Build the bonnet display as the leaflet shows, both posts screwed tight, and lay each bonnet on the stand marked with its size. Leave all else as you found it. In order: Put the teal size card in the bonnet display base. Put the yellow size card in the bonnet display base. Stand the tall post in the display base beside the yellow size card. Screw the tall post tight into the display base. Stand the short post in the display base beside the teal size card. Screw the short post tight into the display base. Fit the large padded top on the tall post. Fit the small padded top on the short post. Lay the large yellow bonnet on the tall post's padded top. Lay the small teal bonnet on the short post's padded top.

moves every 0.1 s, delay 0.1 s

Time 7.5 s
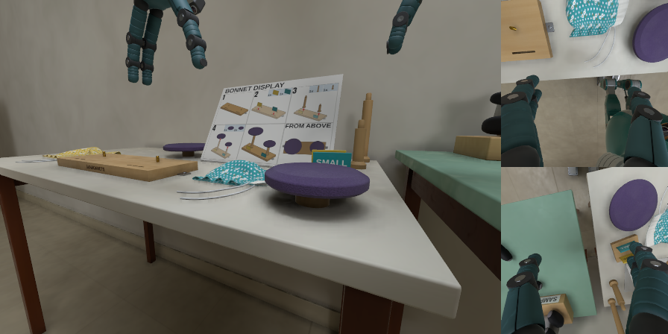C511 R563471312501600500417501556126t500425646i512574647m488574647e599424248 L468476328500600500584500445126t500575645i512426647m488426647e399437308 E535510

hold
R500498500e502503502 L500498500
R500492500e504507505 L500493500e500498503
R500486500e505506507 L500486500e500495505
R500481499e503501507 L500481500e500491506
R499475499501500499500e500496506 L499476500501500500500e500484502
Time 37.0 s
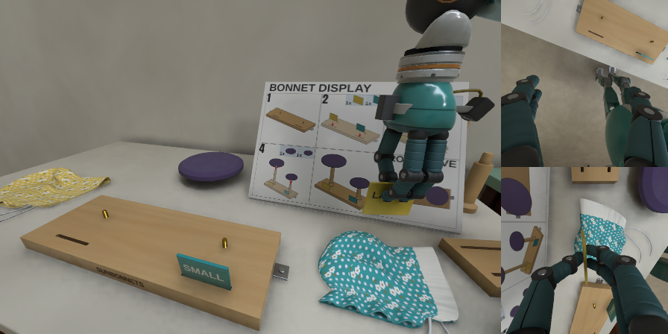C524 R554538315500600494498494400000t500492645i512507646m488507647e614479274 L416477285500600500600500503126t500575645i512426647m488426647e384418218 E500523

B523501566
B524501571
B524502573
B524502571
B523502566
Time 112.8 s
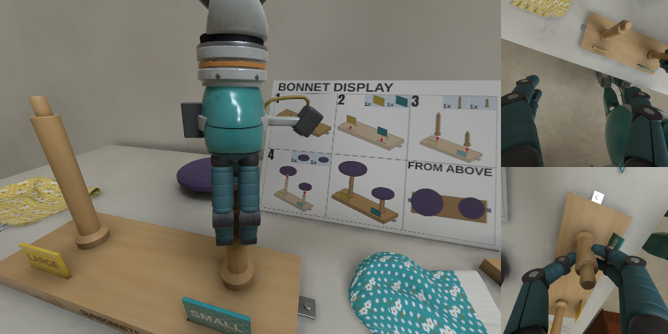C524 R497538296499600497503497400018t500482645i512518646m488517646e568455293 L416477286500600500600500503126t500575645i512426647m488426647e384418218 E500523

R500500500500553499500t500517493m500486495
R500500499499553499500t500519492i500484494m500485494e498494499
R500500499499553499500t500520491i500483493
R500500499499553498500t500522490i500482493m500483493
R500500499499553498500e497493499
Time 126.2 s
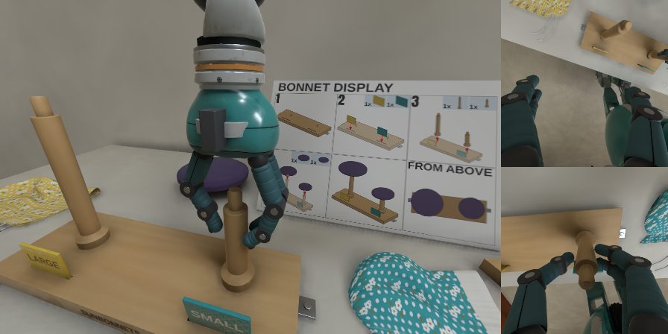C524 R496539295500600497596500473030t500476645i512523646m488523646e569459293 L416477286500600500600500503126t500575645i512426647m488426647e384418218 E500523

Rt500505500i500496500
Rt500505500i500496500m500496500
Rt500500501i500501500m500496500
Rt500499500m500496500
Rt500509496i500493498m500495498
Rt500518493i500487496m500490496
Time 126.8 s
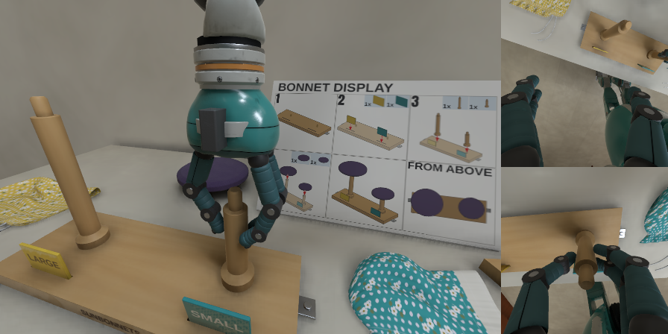C524 R497539295500600497596500473023t500480646i512521646m488518647e569459293 L416477286500600500600500503126t500575645i512426647m488426647e384418218 E500523

R500501500500503500500t500513495i500491497m500493497
R500500501500522500500t500514495i500490497m500491497e499496499
R500500501500542499500t500515494i500488496m500489496
R501500501499551498500t500517493m500488496
R501500501499553499500t500516493i500487496e499496500
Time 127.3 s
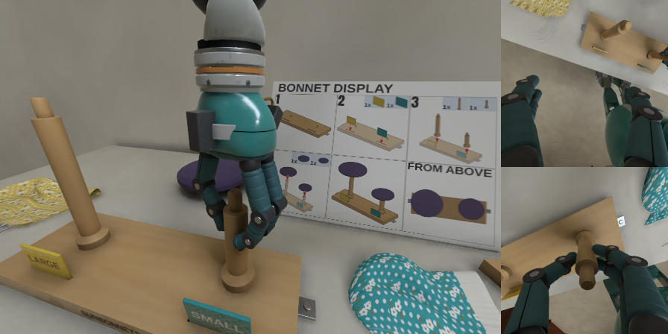C524 R496540296500600497577499436019t500482645i512519646m488518646e568459293 L416477286500600500600500503126t500575645i512426647m488426647e384418218 E500523

R501500500500554499500
R501500500500553498500
R501500500499553498500e498495500
R501500500499554499500
R501500499499553499500
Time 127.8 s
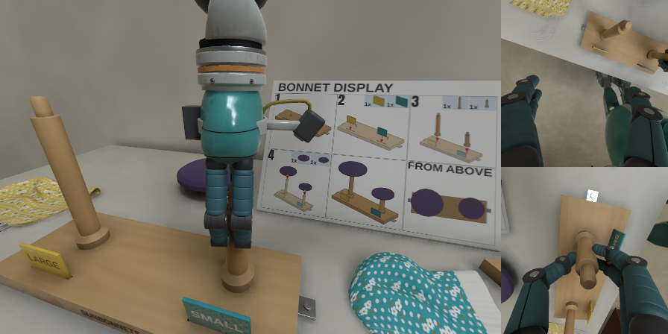C524 R497539296500600497489497401019t500483645i512519646m488518646e568456293 L416477286500600500600500503126t500575645i512426647m488426647e384418218 E500523

R500500499499553498500e498495499
R500500499499553498500t500517493i500486495m500487495
R500500499500553499500t500519491i500485494m500485494e498494499
R500500499500553499500t500521491i500484494
R500500499499553499500t500523489i500482493m500483493e498494499
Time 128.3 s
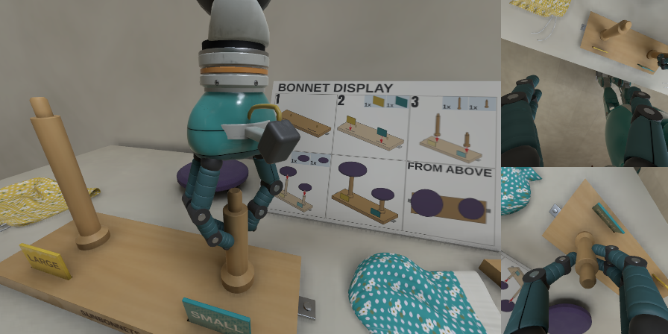C524 R497539296499600498411498455018t500483645i512518646m488517646e567454292 L416477286500600500600500503126t500575645i512426647m488426647e384418218 E500523

R500500499499553499500
R500500498499553499500
R500500498499553498500e497493499
R500500497499554498500
R500500496500553498500
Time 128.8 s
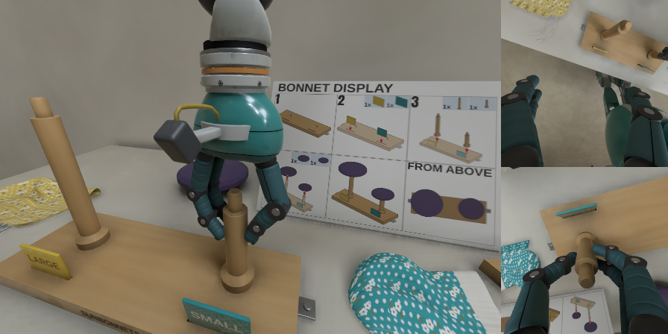C524 R498540295500600497414501550018t500483645i512518646m488517646e567451292 L416477286500600500600500503126t500575645i512426647m488426647e384418218 E500523

R500500496499553499500e497492499
R499500496499553499500e495491499
R498500496499553498500e494493499
R497500497499553498500e493493498
R496500498499553499500
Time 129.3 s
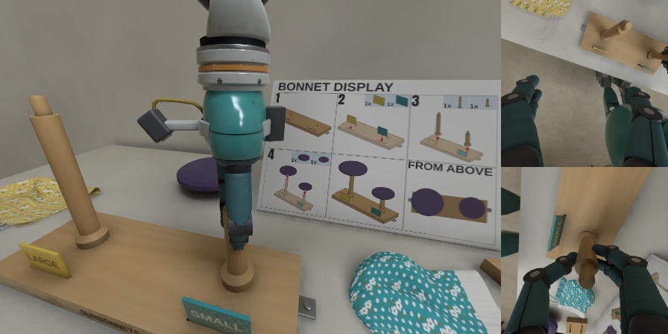C524 R497539295500600498495502600018t500484645i512519646m488518646e564446291 L416477286500600500600500503126t500575645i512426647m488426647e384418218 E500523

R497500498499548499500
R498500498499543499500t500520490m500478492e494493499
R500501498499537499500
R501501497498531499500t500519491i500487494m500473489
R502500496498525499500
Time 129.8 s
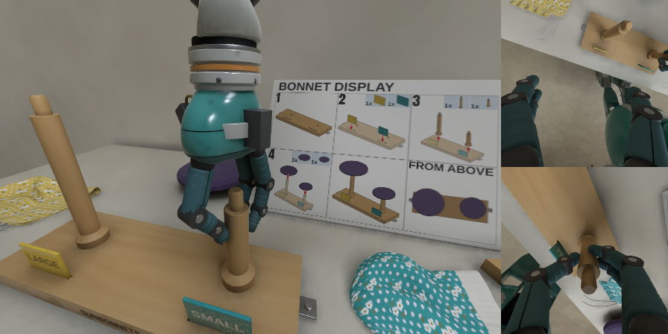C524 R496539295499600498567502574015t500486644i512513645m488523647e561443290 L416477286500600500600500503126t500575645i512426647m488426647e384418218 E500523

R502500495499519499500i500491496m500471489
R502500494499510499500
R502500494499504500500i500494497m500470488
hold
R503500493
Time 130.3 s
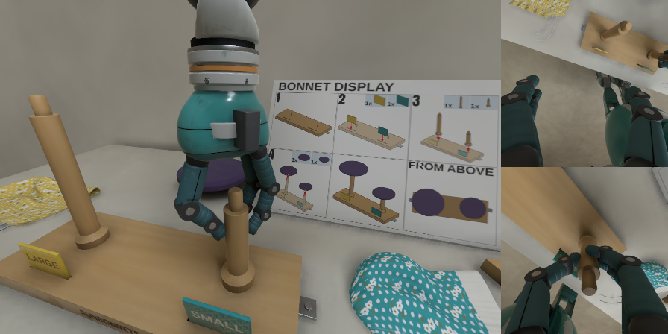C524 R495539296499600498582502557013t500487644i512510644m488524647e560442290 L416477286500600500600500503126t500575645i512426647m488426647e384418218 E500523

hold
Rt500513494i500497498m500477491
Rt500505498i500499499m500492498
Rt500499500i500501500m500501500
Rt500498500i500502500m500502500
Rt500497500i500503500m500502500
Rt500496500i500504500m500503500
Rt500486501i500518501m500510499
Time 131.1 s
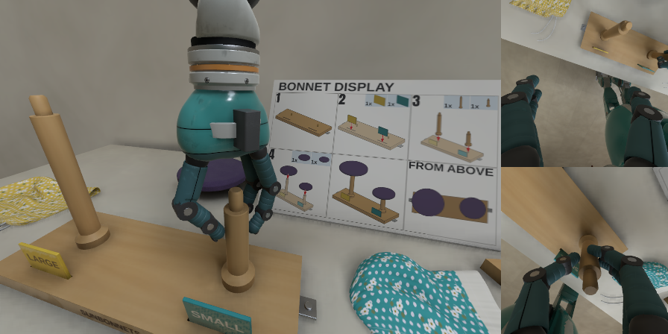C524 R495539296499600498582502557018t500484644i512512645m488527647e560442290 L416477286500600500600500503126t500575645i512426647m488426647e384418218 E500523

Rt500483501i500524501m500514499
Rt500486501i500526500m500508499
Rt500492501i500515500m500500499
R500498501i500502501m500495500e498496498
R500488501i500496501
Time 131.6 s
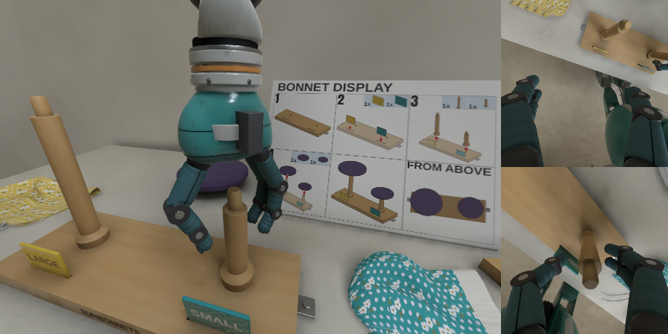C524 R496539294499600497582502557055t500467645i512539645m488538646e560442290 L416477286500600500600500503126t500575645i512426647m488426647e384418218 E500523

R500475500t500499500i500495501
R500468499500499500500i500497500
R500464500500496500500
R501470500500486500500i500499500
R501478500500475500500
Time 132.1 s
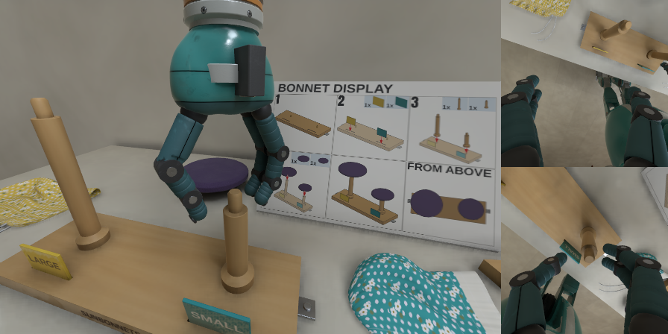C524 R496527295499600497581502559052t500465646i512535646m488534646e563435287 L416478286500600500600500503126t500575645i512426647m488426647e384418218 E500523

R502483500500469500500e505496498
R504485500500467500500
R507487499500467500500
R509488499500467500500
R511490499501466500500
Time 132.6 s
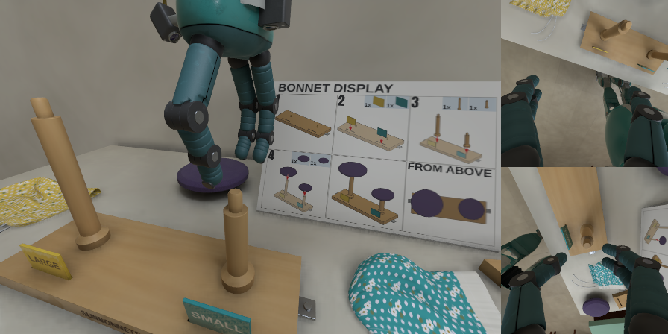C524 R498517294501600497538502592052t500465646i512534646m488534646e568434286 L416478286500600500600500503126t500575645i512426647m488426647e384418218 E500523

R513493499501466500500e513500498
R514496498500467500500e514500498
R514497498500467500500
R515498499500466500500
R515499499501466500500
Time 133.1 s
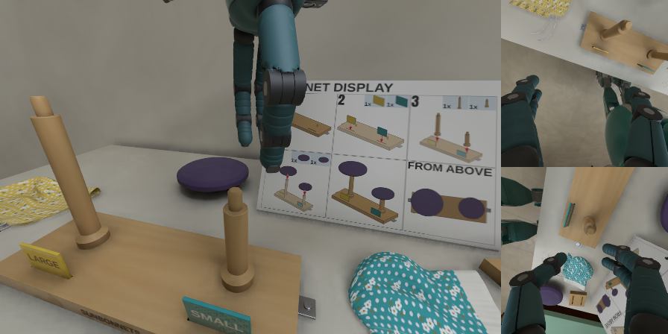C524 R505513294501600499477502597052t500465646i512534646m488534646e576434286 L416477286500600500600500503126t500575645i512426647m488426647e384418218 E500523

R515502498500467500500
R515502498500466500500e515504497
R516503499500466500500
R516503499500467500500
R516504498500467500500
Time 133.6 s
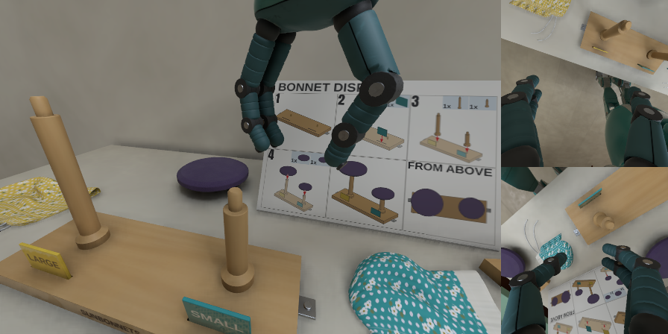C524 R513513293501600500423501564052t500465646i512534646m488534646e585437285 L416477286500600500600500503126t500575645i512426647m488426647e384418218 E500523

R515503498500466500500
R515504499500466500500e515504495
R515504499500467500500
R515505498500467500500
R515505498500466500500
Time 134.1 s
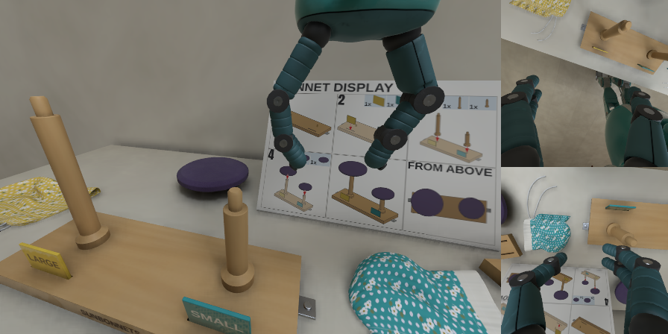C524 R522515293501600501400501506052t500465646i512534646m488534646e594441282 L416477286500600500600500503126t500575645i512426647m488426647e384418218 E500523

R515505499500466500500
R515505499500466500500e514504493
R515505499501466500500
R514505499501467500500
R514506498500467499500
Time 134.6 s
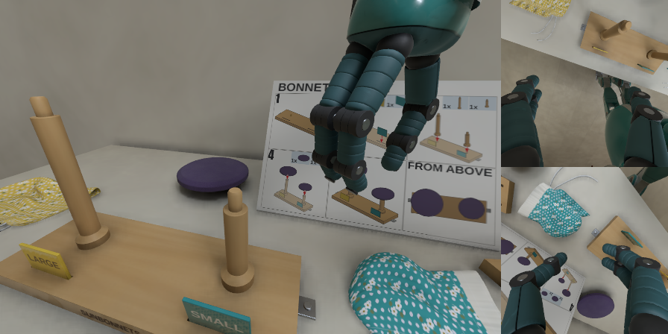C524 R530518292500600501416500446052t500465646i512534646m488534646e602445279 L416477286500600500600500503126t500575645i512426647m488426647e384418218 E500523

R515505499500466499500
R514505499500466500500e512503492
R514506498499466500500e513501491
R515505498500467500500
R515505499500467500500
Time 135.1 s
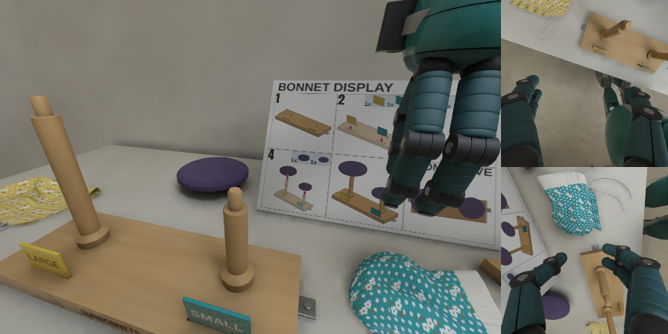C524 R538521291499600500464500407052t500465646i512534646m488534646e610447275 L416477286500600500600500503126t500575645i512426647m488426647e384418218 E500523

R515506499500466499500
R514506499500466499500
R514506498500466500500
R514505498500467500500
R514505499500467500500e508501491
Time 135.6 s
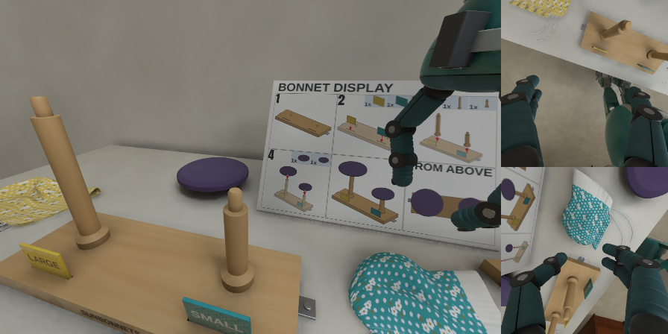C524 R546524291500600500526500404052t500465646i512534646m488534646e616450270 L416477286500600500600500503126t500575645i512426647m488426647e384418218 E500523

R513505499500468500500e508499491
R510504499500474500500
R507503499500481499500
R503501500501490500500
hold
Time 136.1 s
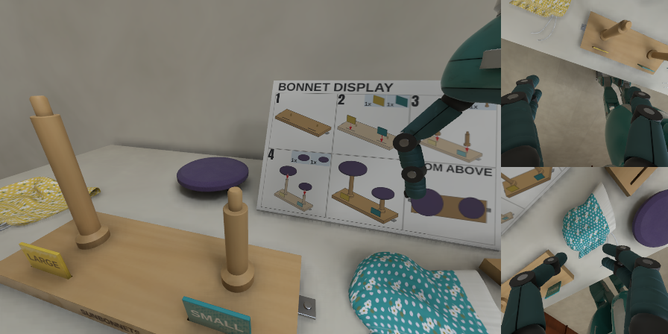C524 R552526290500600500570500429052t500465646i512534646m488534646e620451266 L416477286500600500600500503126t500575645i512426647m488426647e384418218 E500523

R500500500500500500500
hold
hold
B499503498
B498508495
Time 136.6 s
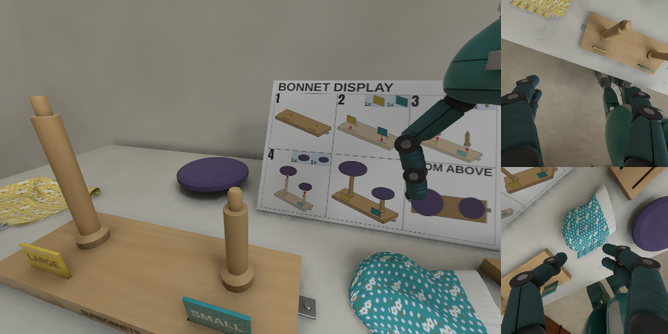C524 R552526290500600500572500431052t500465646i512534646m488534646e621451266 L416477286500600500600500503126t500575645i512426647m488426647e384418218 E500523

B497513491
B495518487
B494523483
B493527480
B492531478
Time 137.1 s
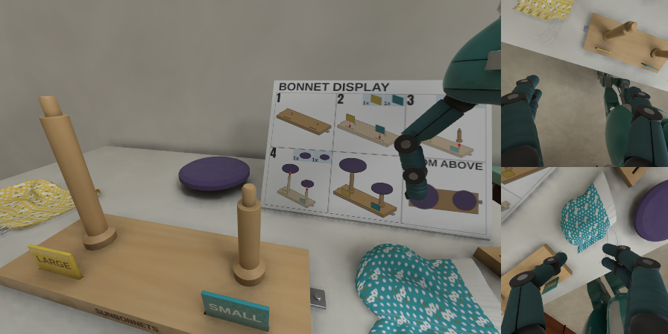C524 R552527290500600500572500431052t500465646i512534646m488534646e621451267 L416477286500600500600500503126t500575645i512426647m488426647e385418217 E500523

B491533476
B491535475
B491536474
B491536474
B491536474
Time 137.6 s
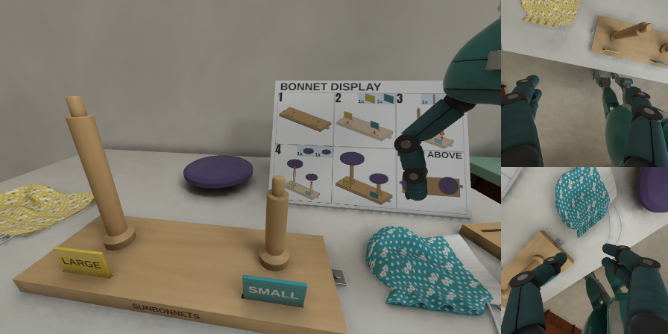C524 R552526290500600500572500431052t500465646i512534646m488534646e622451268 L416477286500600500600500503126t500575645i512426647m488426647e386418217 E500523

B491535475
B492532476
B493530478
B493526481
B494521485
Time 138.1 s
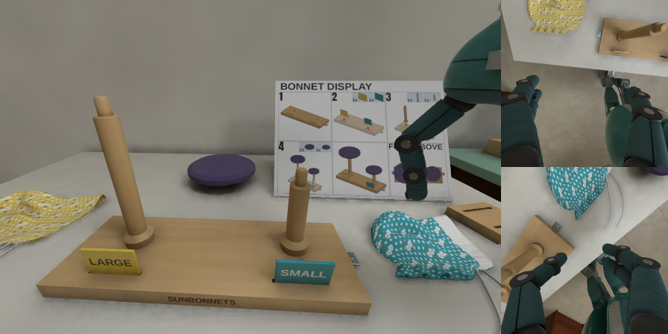C524 R552526290500600500572500431052t500465646i512534646m488534646e622451267 L416477286500600500600500503126t500575645i512426647m488426647e385418218 E500523

B496516488
B497512491
B498507495
hold
hold
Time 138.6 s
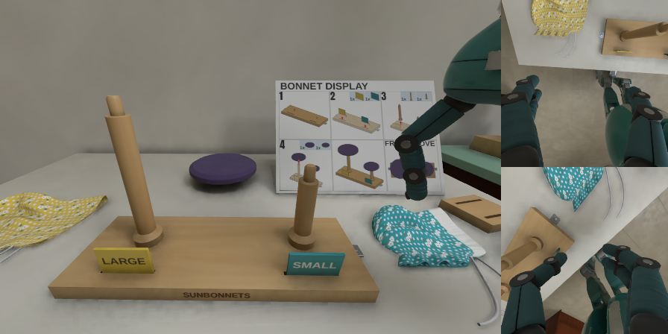C524 R552526290500600500572500431052t500465646i512534646m488534646e621451266 L416477286500600500600500503126t500575645i512426647m488426647e384418218 E500523

hold
hold
hold
hold
L501501501501500499500
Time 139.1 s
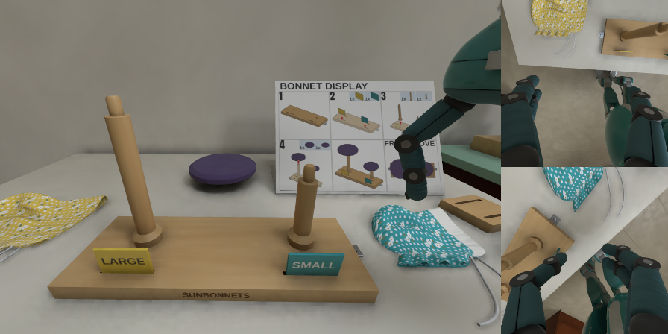C524 R552526290500600500572500431052t500465646i512534646m488534646e621451266 L416477286500600500600500503126t500575645i512426647m488426647e384418218 E500523

L502503503502499496500
L504506507503498491500e493507497
L506508511506497486500e490510495
L509510516508496481500e485517494
L513511521510495477500e482522494
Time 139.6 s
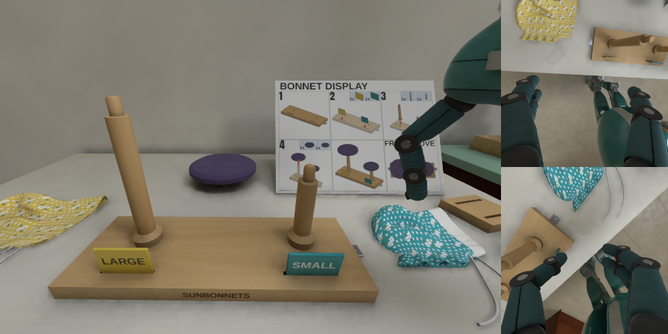C524 R552527290500600500572500431052t500465646i512534646m488534646e621451266 L419480290516598508598484506126t500575645i512426647m488426647e381421217 E500523

L515510525512493474500e480528496
L518507529513492472500e479532498
L520507533513491471500e481535502
L520506536512489470500e483538506
L521504538511488470500e485539510
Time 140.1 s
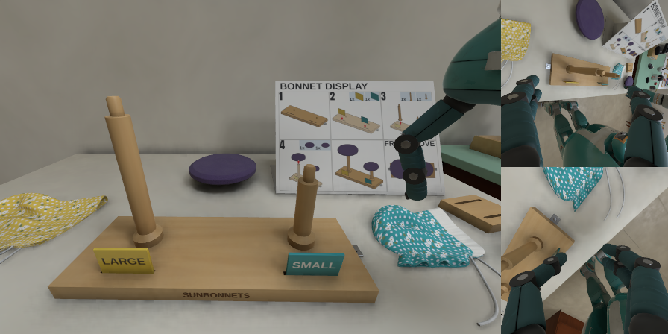C524 R552527290500600500572500431052t500465646i512534646m488534646e621451266 L428484306558574534576436509126t500575645i512426647m488426647e371436215 E500523

L520503538510487472500e489536513
L519507537507486474500e492536517
L519507534505487478500e496532520
L519509530503488481500e498528521
L518512526502489484500e501525520
